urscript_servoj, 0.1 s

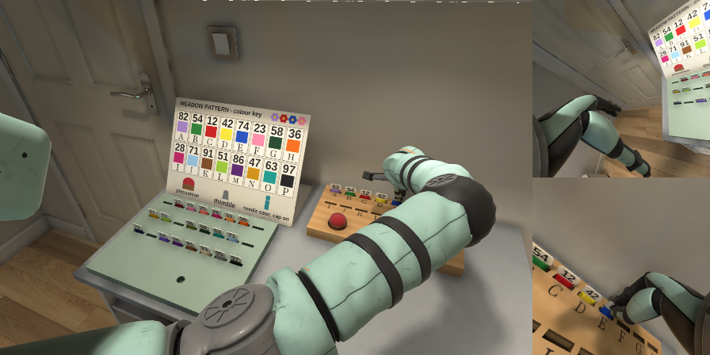R joints 77 97 -94 70 87 -36 63, 533 -684 60, 6 -6 -100, 73 -68 8, 0, tips 12 34 104, 20 42 105, 5 44 105. L joints 149 70 -95 121 -114 103 -123, 446 123 344, 0 1 -100, -98 -19 0, 81, tips 13 10 103, 18 -89 104, 3 -90 105. Torso joints 162. Base. Camera -72 -242 639, 80 -12 -59, -18 -98 -5
servoj([1.3464, 1.6911, -1.6413, 1.2241, 1.5263, -0.6264, 1.0919]) # right
rq_move(255) # right
set_thumb([0.012, 0.034, 0.104]) # right
set_index([0.020, 0.042, 0.105]) # right
set_middle([0.005, 0.044, 0.105]) # right
servoj([2.5978, 1.2241, -1.6519, 2.1142, -1.9977, 1.7955, -2.1400]) # left
rq_move(0) # left
set_thumb([0.013, 0.010, 0.103]) # left
set_index([0.018, -0.089, 0.104]) # left
set_middle([0.003, -0.090, 0.105]) # left
set_torso([0.162])
set_base([0.000, 0.000, 0.0000])

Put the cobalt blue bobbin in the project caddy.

servoj([1.3423, 1.6875, -1.6422, 1.2219, 1.5214, -0.6211, 1.0953]) # right
set_thumb([0.016, 0.054, 0.095]) # right
set_index([0.018, 0.035, 0.103]) # right
set_middle([0.004, 0.035, 0.100]) # right
